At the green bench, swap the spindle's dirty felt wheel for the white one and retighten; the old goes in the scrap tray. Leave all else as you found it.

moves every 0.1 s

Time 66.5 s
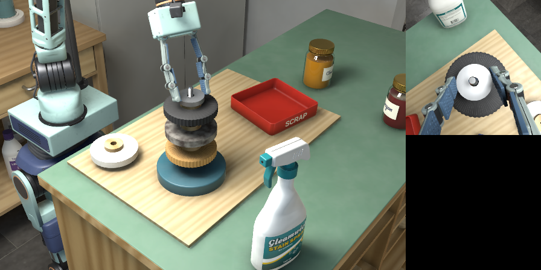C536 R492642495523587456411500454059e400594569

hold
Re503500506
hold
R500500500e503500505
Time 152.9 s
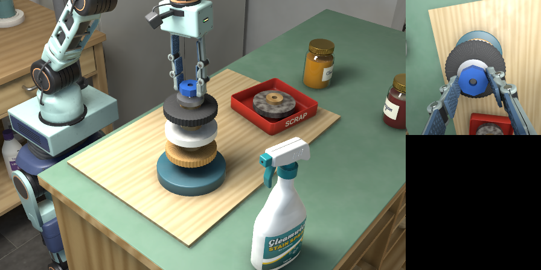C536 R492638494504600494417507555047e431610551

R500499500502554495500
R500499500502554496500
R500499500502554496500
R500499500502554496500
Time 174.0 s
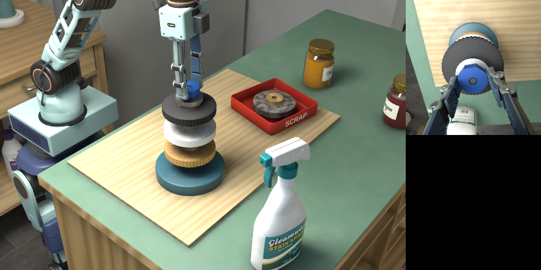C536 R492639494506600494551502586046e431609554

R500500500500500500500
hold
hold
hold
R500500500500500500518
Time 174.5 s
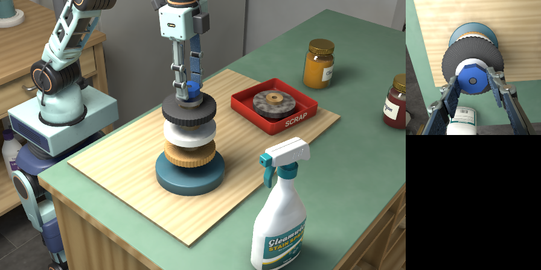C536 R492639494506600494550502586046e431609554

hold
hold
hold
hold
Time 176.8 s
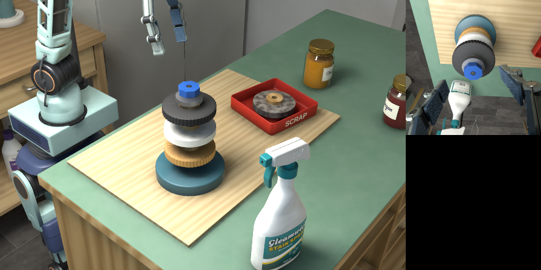C536 R481618504524594476542512590089e407595572

hold
hold
hold
hold
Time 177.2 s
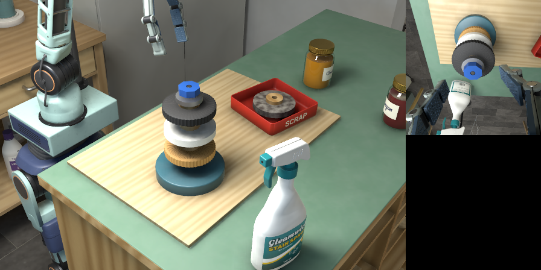C536 R481618504524594476542512590089e407595572

hold
hold
hold
hold
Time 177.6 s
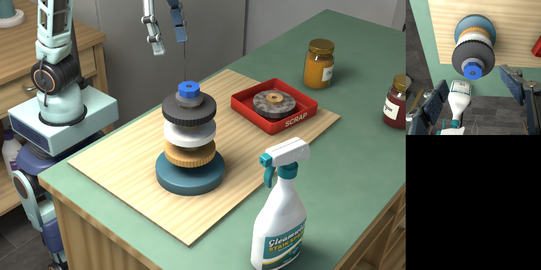C536 R481618504524594476542512590089e407595572

done
